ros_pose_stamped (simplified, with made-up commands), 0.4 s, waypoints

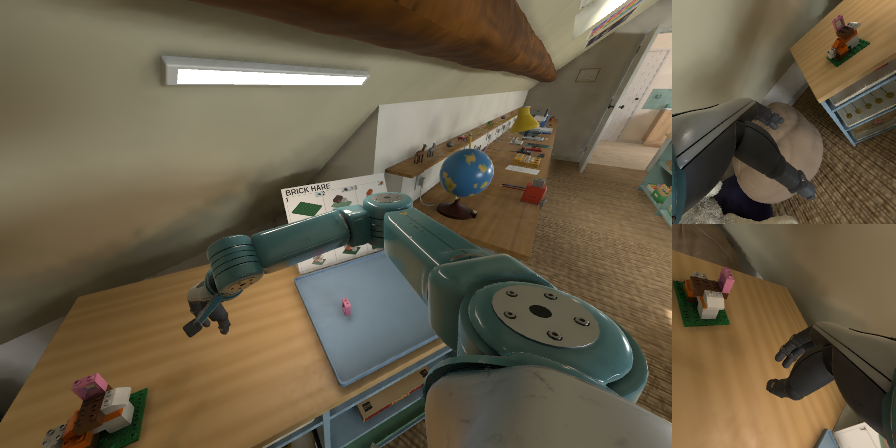R 545 -193 143, 0 0 -100, 100 6 0, 30, tips 15 24 125, 24 69 126, 7 69 126. L 431 419 193, 0 0 -100, -96 29 0, 96, tips 15 12 123, 21 -106 124, 4 -106 125. Base. Head -55 30. Camera 161 -75 567, 49 -71 -51, -82 -57 0
right_pose: {position: {x: 0.5445, y: -0.1927, z: 0.1426}, orientation: {x: 0.684, y: 0.730, z: 0.000, w: 0.001}}
right_gripper: {position: 0.0300}
right_thumb: {thumb_x: 0.0150, thumb_y: 0.0242, thumb_z: 0.1246}
right_index: {index_x: 0.0240, index_y: 0.0693, index_z: 0.1257}
right_middle: {middle_x: 0.0066, middle_y: 0.0691, middle_z: 0.1257}
left_pose: {position: {x: 0.4309, y: 0.4191, z: 0.1930}, orientation: {x: 0.595, y: -0.804, z: 0.002, w: 0.001}}
left_gripper: {position: 0.0960}
left_thumb: {thumb_x: 0.0152, thumb_y: 0.0120, thumb_z: 0.1231}
left_index: {index_x: 0.0212, index_y: -0.1057, index_z: 0.1242}
left_middle: {middle_x: 0.0041, middle_y: -0.1062, middle_z: 0.1253}
base: {forward: 0.0000, left: 0.0000, turn_left: 0.000}
head: {pan: -0.968, tilt: 0.531}

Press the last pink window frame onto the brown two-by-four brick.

right_pose: {position: {x: 0.4757, y: -0.3193, z: 0.1212}, orientation: {x: 0.536, y: 0.844, z: -0.003, w: -0.003}}
right_gripper: {position: 0.0301}
right_thumb: {thumb_x: 0.0152, thumb_y: 0.0241, thumb_z: 0.1246}
right_index: {index_x: 0.0240, index_y: 0.0697, index_z: 0.1256}
right_middle: {middle_x: 0.0066, middle_y: 0.0690, middle_z: 0.1257}
left_pose: {position: {x: 0.4308, y: 0.4192, z: 0.1930}, orientation: {x: 0.595, y: -0.804, z: 0.001, w: 0.001}}
